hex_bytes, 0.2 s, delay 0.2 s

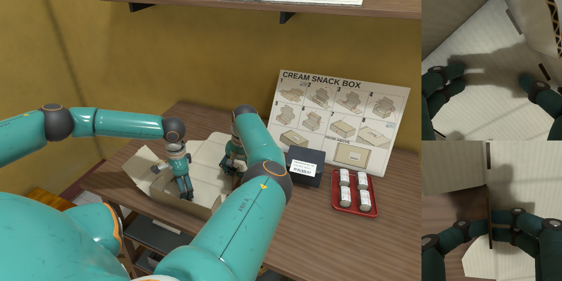R 59 637 663, -8 99 6, -90 -10 43, 0, tips 0 -10 129, 12 5 130, -12 5 130. L -122 661 632, 0 100 -1, -40 1 92, 66, tips 0 42 141, 12 -41 143, -12 -41 143. Base. Camera 676, -2 59 80, 100 4 0

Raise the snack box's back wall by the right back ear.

8A58067C97F674780DFFF8008008008008008008008008008008008008008008007B9800800800800800800800800800800800800
